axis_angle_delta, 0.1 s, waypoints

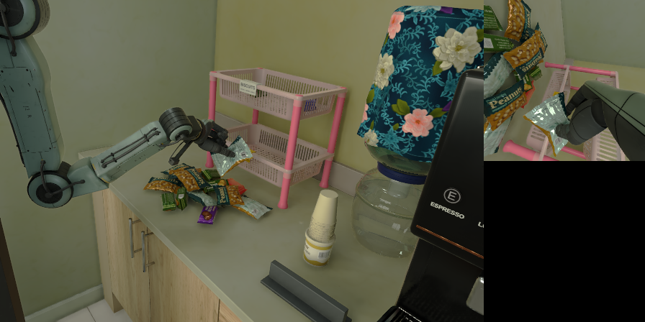R 553 -229 207, 66 -52 -54, 63 77 3, 3, tips 19 40 149, 21 73 150, 8 52 90, -13 49 80. Base. Camera -292 -818 632, 77 49 -40, 56 -82 8

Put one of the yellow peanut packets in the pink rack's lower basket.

position: 5.5 -1.8 2.1; rotation: -0.70 -0.71 -0.01 12.8; gripper: 0.2; thumb: 0.0 0.0 0.0; index: 0.1 -0.2 0.0; middle: 0.0 0.0 -0.1; ring: 0.0 0.0 0.0
base: 0.0 0.0 -0.1
